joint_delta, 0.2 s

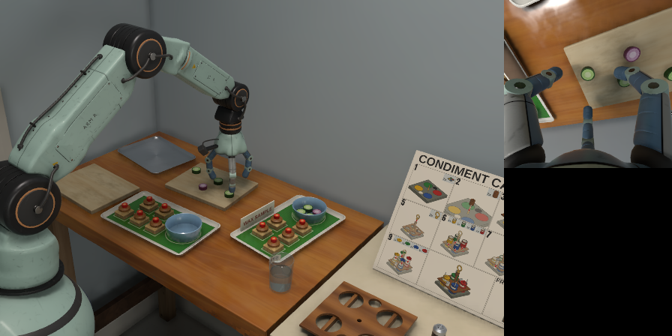R joints 4 39 79 1 53 -49, 567 -45 869, 0 0 -100, 72 69 0, 87, tips 0 -51 147, 45 26 147, -45 26 147. Torso joints 236. Base. Camera -535 -900 1663, 72 51 -48, 59 -81 3

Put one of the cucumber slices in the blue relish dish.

R500504501500495500484t500506500i490494500m510494500
